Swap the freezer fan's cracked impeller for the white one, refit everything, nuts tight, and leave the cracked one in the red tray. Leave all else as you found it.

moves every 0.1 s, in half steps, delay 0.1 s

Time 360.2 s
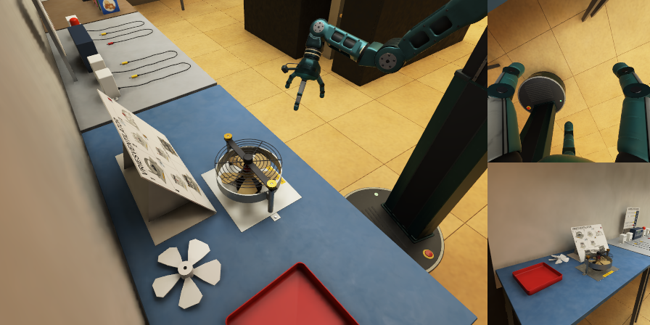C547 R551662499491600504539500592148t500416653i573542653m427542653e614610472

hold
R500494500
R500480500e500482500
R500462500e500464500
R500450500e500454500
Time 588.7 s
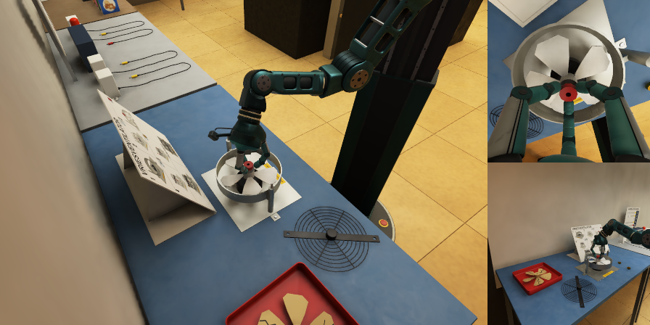C547 R496653396500600501536499593029t500476652i519511652m481511652e566599431

R497498499499382498500t500504501i497498501m503498501
R498498501499382498500t500504500i496498500m504498500
R500498500499408498500t500504500
R501500497499452498500t500505500i495497500m505497500
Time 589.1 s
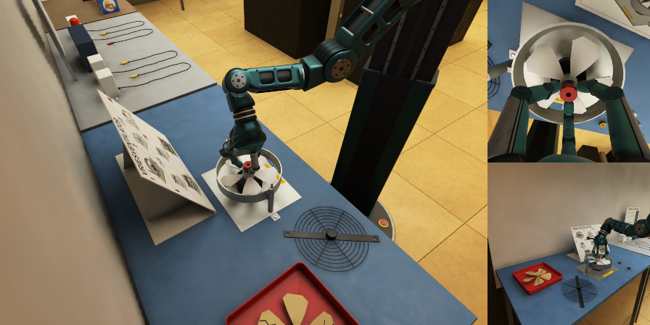C547 R496652397500600501454499589029t500477653i520511653m480511653e552589428

R502500499i499500500
R501500502500498500500t500501500i499499500m501499500
R501500502t500504497i493496496m506496496
Rt500508496i487493494m511494494
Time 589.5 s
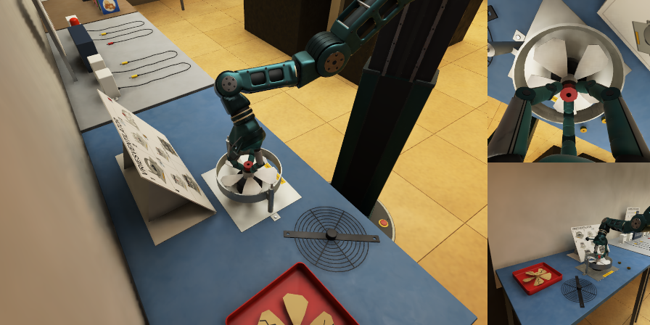C547 R496652396500600500436500577026t500479653i519511653m482510654e548585427

Rt500509496i486492493m512493494
R500500500500526500500t500509496m512493494
R500500500500570500500
R501498502500604500500
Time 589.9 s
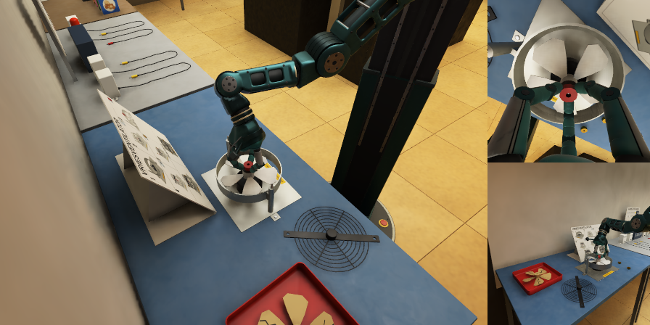C547 R496653396500600500441500581024t500480652i517510652m483510652e548586427

R501498502501616502500t500510496i487492493m514492493
R501500502501618502500
R503498501499618503500m513493493
R503498501499616503500
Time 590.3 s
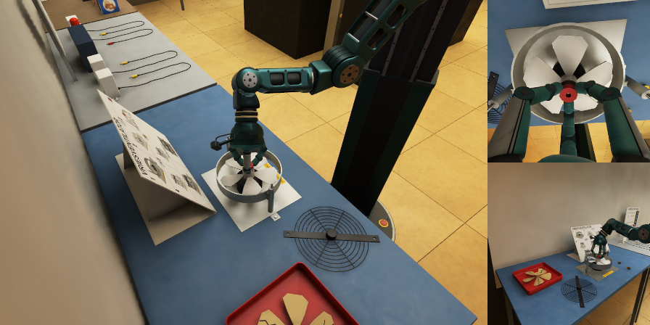C547 R496653396501600501514499599023t500480652i517510652m483510652e562596431

R502498499501616502500
R500498500501594502500t500505498i493496497m507496497
R500498500499550503500t500501500i499500500m500500501
R500498500501490502500t500499500i501500500m499500500
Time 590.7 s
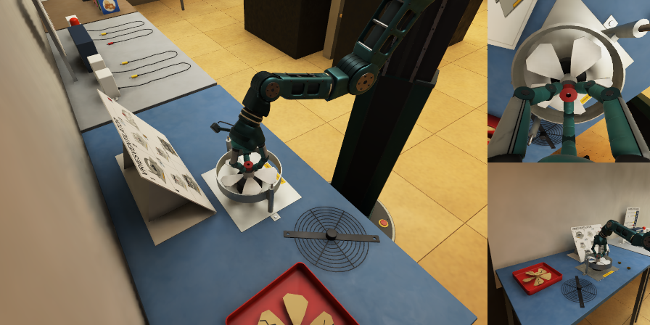C547 R496653396501600500579499561024t500480652i517510652m483510652e571601430

R500500500502434499500t500498500i501501500m499501500
R500500500502398499500t500498499i502501499m498501499
R500500500500384500500t500498499m498501499
R498500501498382501500t500496500i504502500m495503500
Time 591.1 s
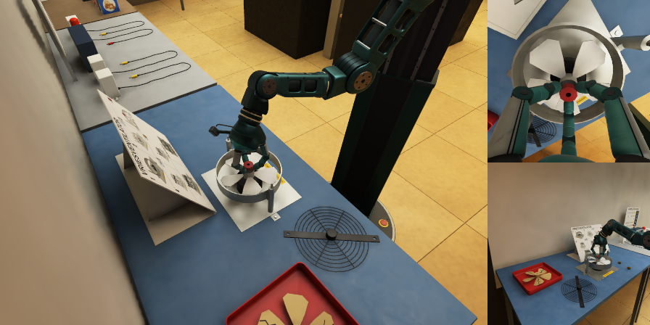C547 R496653396500600501555499584028t500477652i519511653m481511653e568600430

R498498501499382498500m496502500
R500498500499382498500t500504500i496498500m504498500
R499498498499382498500t500504500i496498500m504498500
R499500498499406498500t500504500
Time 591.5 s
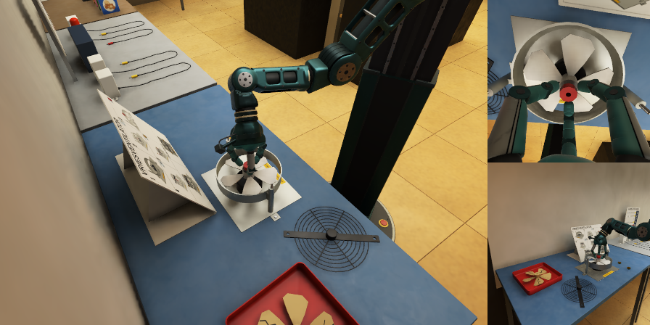C547 R496652397499600501475499597034t500474652i522513652m478513652e556592429

R499498498499450498500t500504500m504498500
R501500502500510500500t500502500i501500500m504497500
R501500502500568500500i497498499m503498499
R501500502500604500500t500505498i492496497m507496496
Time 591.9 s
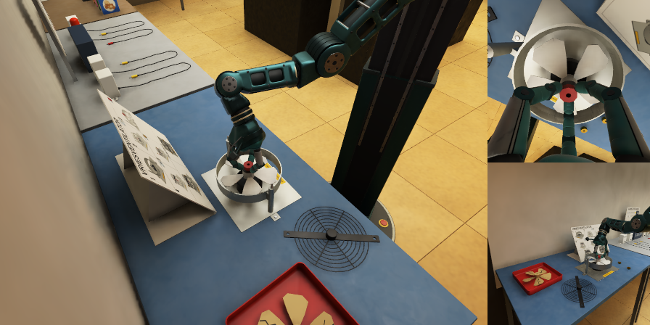C547 R496653396500600500440500580026t500478653i519511652m481511653e549586427

R502500499500616500500t500509496i488493494m511494493
R502500499500618500500t500511495i487492494m513493493
R501498497500618500500i488493494
R500498500501618502500
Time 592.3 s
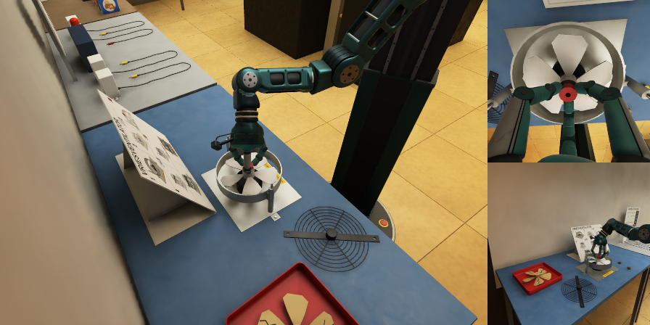C547 R496653397501600501514499599023t500479652i517510652m483510652e562596431

R500498500501616502500
R499498498499592503500t500505498i494497497m506496497
R499498498499550503500t500501500i500500501m501500500
R499498498501492502500t500499500i501500500m499500500
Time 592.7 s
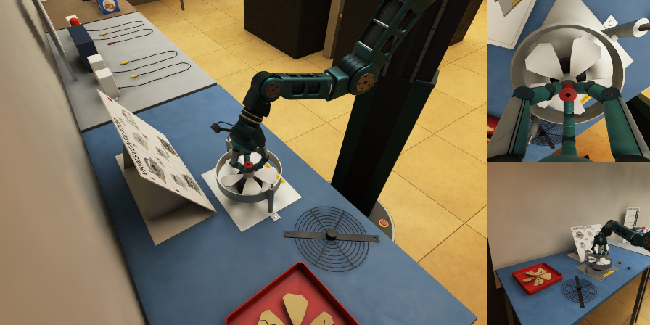C547 R496653396501600500579499561023t500479652i517510652m483510652e571601430

R500498500502434499500t500498500i501501500m499501500
R498500501499396498500t500498499i501501499m498501499
R498500501499384498500t500497499i502501499m498501499
R500500500499382498500t500496500i503502500m496502500
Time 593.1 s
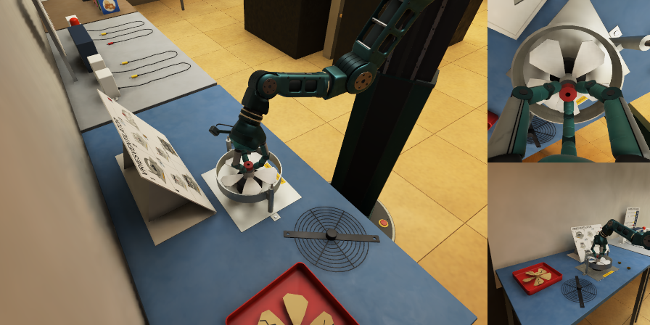C547 R496652397500600501554499584028t500476652i519511652m481511652e568600430

R502500499499382498500t500498500m497502500
R502500499499382498500t500503501i497498501m502499501
R500500500499382498500
R499498498499406498500t500504500
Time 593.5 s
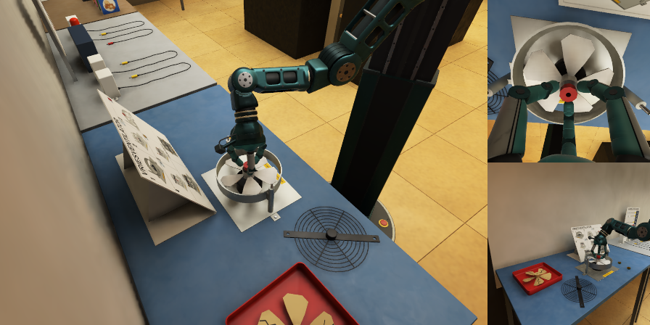C547 R496653397499600501474499597034t500474652i521512652m478513652e556592429

R501498497499450498500t500505500i495497500m504497500
R502500499t500506500i499500500m505497500
Rt500501500i498499499m501499500
Rt500504498i492496496m506497497
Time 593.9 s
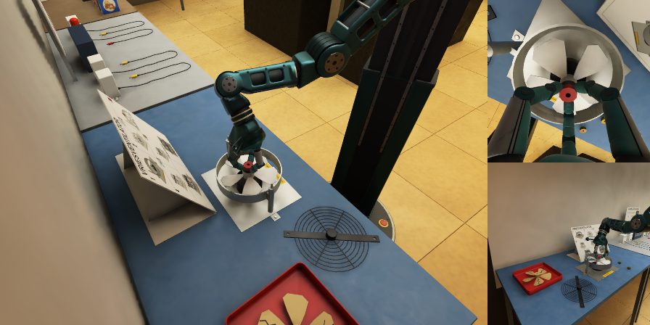C547 R495652396500600500436500577026t500479653i518510654m482511653e548585427

Rt500507496i487493493m510494494
Rt500508496i486492493m511494494
R502500499500524500500t500510496i485492493m512493494
R502500499500568500500t500507497i489494495m509495496
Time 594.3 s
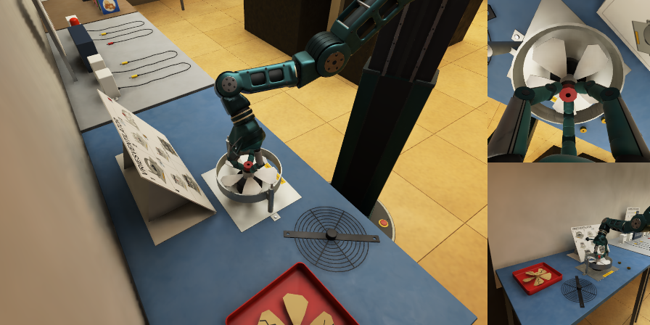C547 R496653396500600500436500577024t500479652i517510653m483510652e548585427

R503498501500604500500
R503498501500616500500t500508496i488493494m511494495
R502500499498618501500t500510496i487492493m512494494
R502500499499618503500t500511495i485491492m513493493
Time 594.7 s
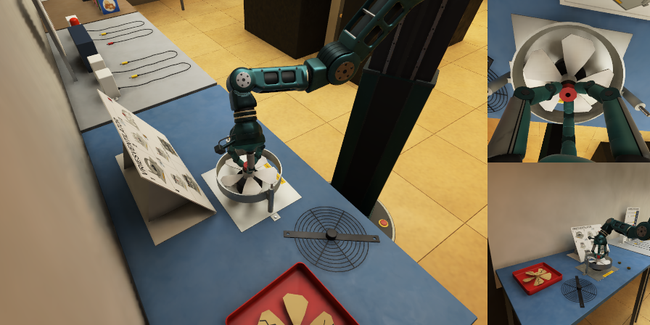C547 R496653397501600501493499600024t500479652i517510653m483510652e558594430

R502498499501618502500
R502498499501616502500
R499498498499592503500t500506498i493496497m506497497
R499498498499550503500t500501500i500500501m500500501
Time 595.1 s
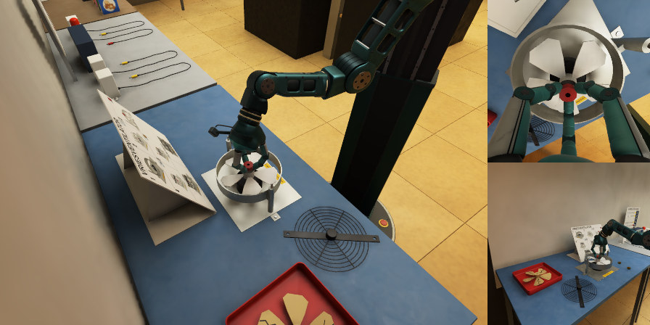C547 R496653397501600501569499572023t500479652i517510652m483510652e570601430

R499498498501492502500t500499500i501500500m499500500
R500500500503434501500t500498500i501501500m499501500
R500500500502398499500t500498499i501501499m498501499
R497500499500384500500t500498499i502501499
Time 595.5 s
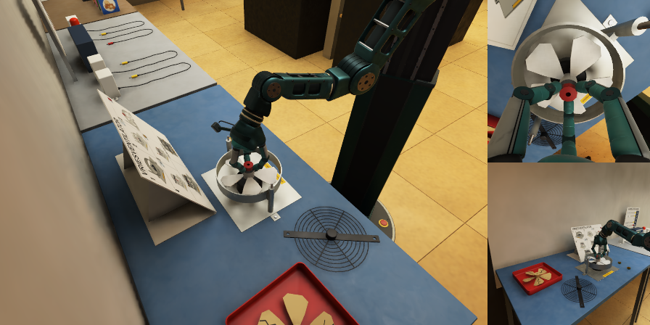C547 R496653396500600501570499571027t500477653i519511653m482510653e570601430

R497500499498382501500t500496499i504503499m495503500
R498498501499382498500t500497500
R498498501499382498500t500504500i496498500m503498500
R498498501499382498500t500504500i496498500m504498500
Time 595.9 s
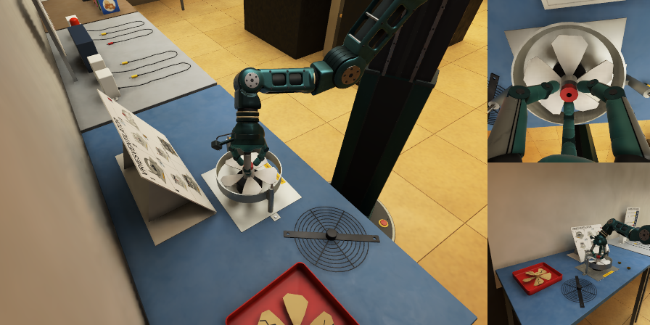C547 R496653396500600501495499600035t500473652i522513652m478513652e559595430

R500500500499408498500
R499498498499450498500t500504500i496498500m504498500
R500500500500510500500t500504501i499500500m504498500
R500500500501568502500m499500500
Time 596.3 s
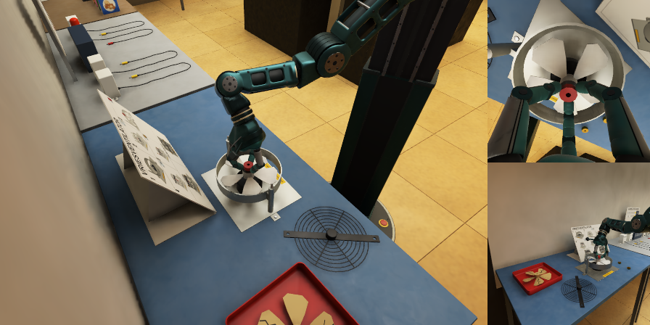C547 R496653396500600500437500578027t500478652i519511653m481511652e548585427

R503500501500604500500t500501499i496498498m505497498
R503500501500618500500t500506497i490495496m510494495
R500500500500618500500t500510495i486492493m515491493
R499500498501618502500t500511495
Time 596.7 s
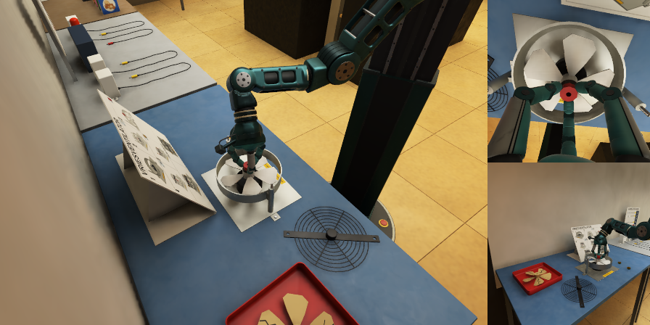C547 R496653397500600501493499600025t500478653i518510652m483510652e558594430

R500500500501618502500
R500500500499618503500
R498498501499592503500t500505498i493496497m507496497
R498498501499548503500t500500501i499500500m500500501
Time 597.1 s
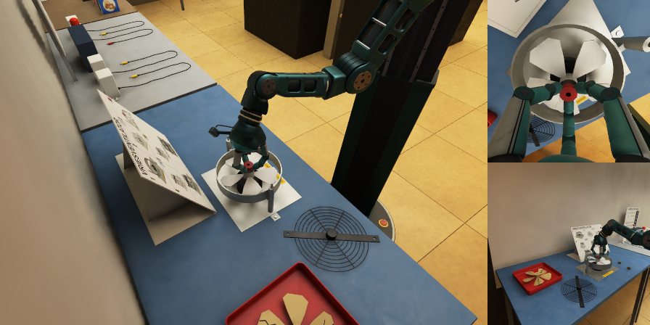C547 R496653396501600501569499572023t500479652i517510652m483510652e570601430

R498500501500492500500t500499500i501500500m499500500
R498500501502434499500t500498500i501501500m499501500
R500502500502396499500t500498499i502501499m499501499
R500500500500382500500t500497499i502501499m498501499
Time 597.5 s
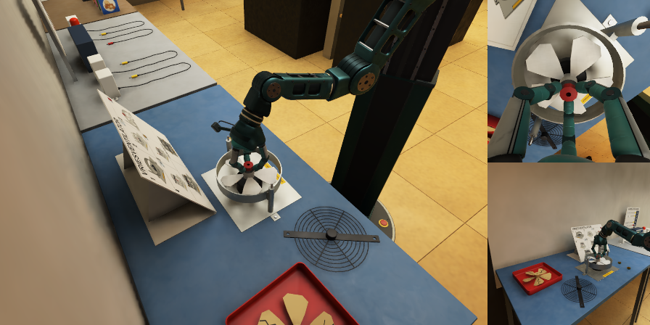C547 R496653396500600501571499571027t500477653i518511653m481511653e570601430

R500500500497382499500t500496500i504502500m495503500
R499498498497382499500t500496500m496502500
R499500498499382498500t500504500i497498500m504498500
R500500500499382498500t500504500i496498500m505497500
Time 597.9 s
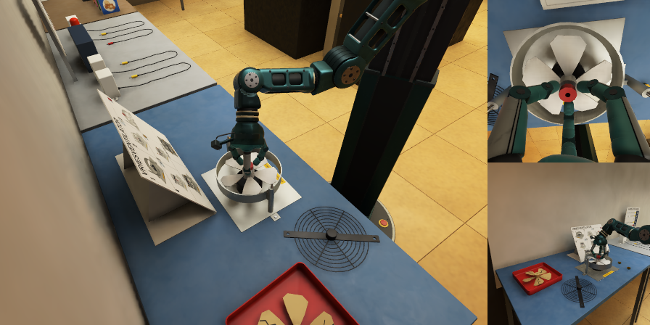C547 R496653397499600501495499600035t500473652i522512652m478513653e559595430

R502498499499406498500t500505500
R501498497499450498500t500499500i496498500m505497500
Ri499499500m501500499
Rt500503499i496498498m506497497
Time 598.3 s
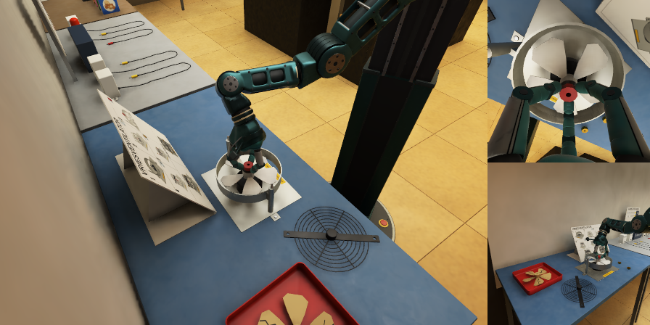C547 R496653396500600500437500578027t500477652i518511652m481511653e548585427

Rt500508497i491495495m510494494
Rt500512496i486492493m515491493
hold
R500498500500524500500m514492493
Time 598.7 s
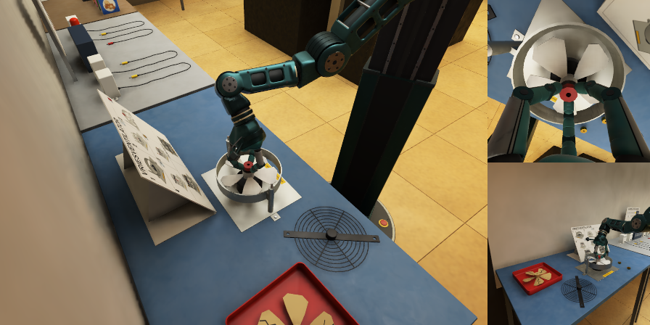C547 R496653396500600500437500577024t500479651i517510652m482510652e548585427

R500498500500568500500
R500500500500602500500i488493494
R500500500500616500500
R500498500501618502500
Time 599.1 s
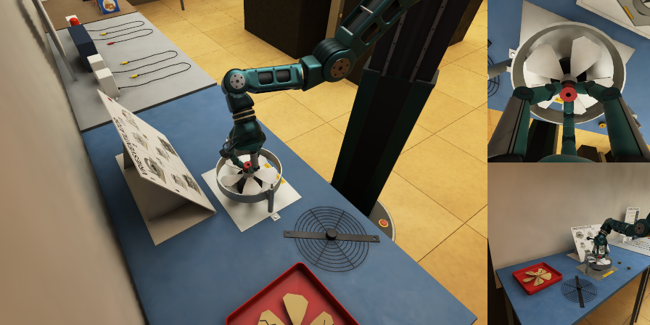C547 R496653396500600501472500596023t500479652i517510652m483510652e555591429

R500500500501618502500
R500500500499616503500
R500498500499616503500
R500498500499592503500t500504498i494497497m507496497
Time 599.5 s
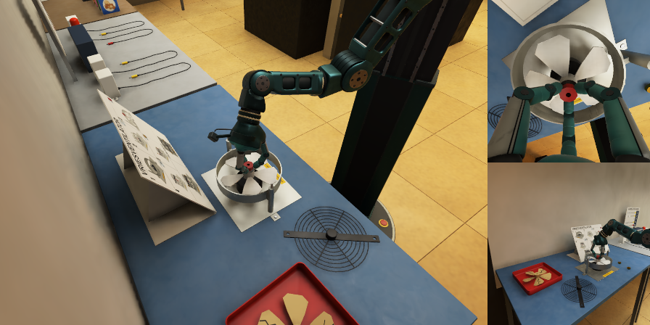C547 R496653396501600501553499585023t500479652i517510652m483510652e568600431

R499498498500550500500t500501500i499500500m500500501
R498498501500492500500t500499500i501500500m499500500
R500500500502434499500t500498500i501501500m499501500
R501502502500396500500t500497500i501501500m499501499
